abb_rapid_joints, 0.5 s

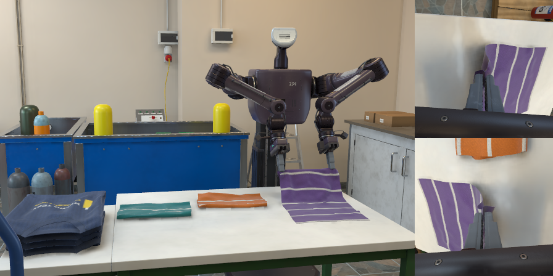R joints 106 32 -122 125 -63 -30 90, 445 -115 926, 46 0 -89, -89 1 -46, 3. L joints 112 28 -128 125 -57 -27 90, 447 110 930, 46 -1 -89, 89 -1 46, 3. Torso joints 756. Base. Camera 2186 -712 1349, -97 16 -16, 16 99 0
T_ROB_R: MoveAbsJ [105.5,31.7,-122.0,124.7,-62.9,-29.6,89.5], vmax, fine, tool0;
T_ROB_R: g_MoveTo 2.6;
T_ROB_L: MoveAbsJ [111.9,27.8,-128.1,125.4,-57.1,-26.7,90.4], vmax, fine, tool0;
T_ROB_L: g_MoveTo 3.4;
Set_torso [755.6];
Set_base [0.0,0.0,0.0];

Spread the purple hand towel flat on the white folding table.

T_ROB_R: MoveAbsJ [98.7,30.3,-124.2,124.1,-60.8,-25.8,89.6], vmax, fine, tool0;
T_ROB_R: g_MoveTo 5.8;
T_ROB_L: MoveAbsJ [102.0,28.3,-127.3,124.7,-57.7,-24.4,89.4], vmax, fine, tool0;
T_ROB_L: g_MoveTo 3.6;
Set_torso [756.6];
Set_base [0.0,-0.2,0.0];
